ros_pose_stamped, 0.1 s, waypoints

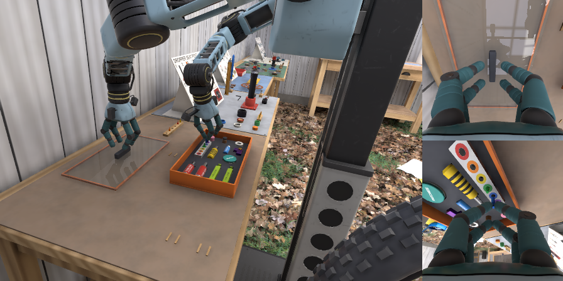R 295 -80 66, -15 -30 -94, 90 -44 0, 2, tips 19 -7 132, 19 10 132, -19 6 131, -19 -7 131. L 522 103 54, 0 0 -100, -100 -5 0, 26, tips 18 21 131, 19 -21 131, -19 -21 131, -19 21 131. Base. Camera 36 707 422, 28 -86 -42, -94 -34 8
right_pose: {position: {x: 0.2945, y: -0.0805, z: 0.0661}, orientation: {x: 0.837, y: 0.520, z: -0.145, w: 0.090}}
right_gripper: {position: 0.0015}
right_thumb: {thumb_x: 0.0185, thumb_y: -0.0073, thumb_z: 0.1315}
right_index: {index_x: 0.0186, index_y: 0.0104, index_z: 0.1316}
right_middle: {middle_x: -0.0186, middle_y: 0.0065, middle_z: 0.1306}
right_ring: {ring_x: -0.0186, ring_y: -0.0075, ring_z: 0.1310}
left_pose: {position: {x: 0.5217, y: 0.1035, z: 0.0538}, orientation: {x: -0.725, y: 0.688, z: -0.001, w: 0.000}}
left_gripper: {position: 0.0258}
left_thumb: {thumb_x: 0.0183, thumb_y: 0.0210, thumb_z: 0.1312}
left_index: {index_x: 0.0186, index_y: -0.0210, index_z: 0.1312}
left_middle: {middle_x: -0.0186, middle_y: -0.0214, middle_z: 0.1311}
left_ring: {ring_x: -0.0186, ring_y: 0.0213, ring_z: 0.1309}
base: {forward: 0.0000, left: 0.0000, turn_left: 0.000}

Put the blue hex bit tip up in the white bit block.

right_pose: {position: {x: 0.2942, y: -0.0809, z: 0.0567}, orientation: {x: 0.836, y: 0.520, z: -0.147, w: 0.093}}
right_gripper: {position: 0.0000}
right_thumb: {thumb_x: 0.0185, thumb_y: -0.0049, thumb_z: 0.1308}
right_index: {index_x: 0.0186, index_y: 0.0060, index_z: 0.1300}
right_middle: {middle_x: -0.0186, middle_y: 0.0052, middle_z: 0.1301}
right_ring: {ring_x: -0.0186, ring_y: -0.0060, ring_z: 0.1304}
left_pose: {position: {x: 0.5217, y: 0.1039, z: 0.0545}, orientation: {x: -0.728, y: 0.686, z: 0.002, w: 0.001}}
left_gripper: {position: 0.0253}
left_thumb: {thumb_x: 0.0183, thumb_y: 0.0212, thumb_z: 0.1313}
left_index: {index_x: 0.0186, index_y: -0.0209, index_z: 0.1312}
left_middle: {middle_x: -0.0186, middle_y: -0.0219, middle_z: 0.1313}
left_ring: {ring_x: -0.0186, ring_y: 0.0213, ring_z: 0.1310}
base: {forward: -0.0001, left: 0.0001, turn_left: 0.000}
